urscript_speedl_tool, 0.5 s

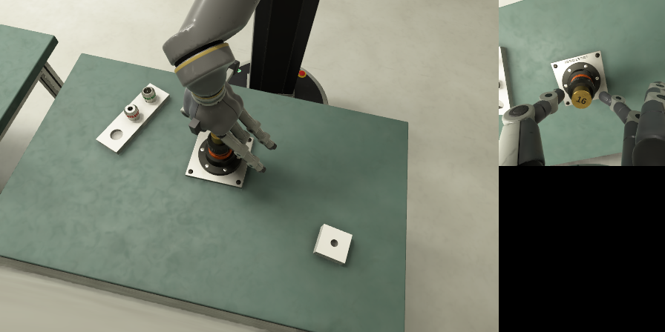R -40 635 357, 6 99 9, 87 -1 -49, 63, tips 0 -44 175, 30 119 162, 0 42 178, -30 125 157. Camera 765, 4 92 40, 100 -5 0

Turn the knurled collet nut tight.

speedl(in_tool([-0.003, -0.001, 0.051, 0.08, -0.17, -1.44]), a=5)
rq_move(150)
set_thumb([0.000, 0.000, 0.000])
set_index([0.000, -0.005, 0.004])
set_middle([0.000, 0.000, 0.000])
set_ring([0.000, 0.000, 0.000])
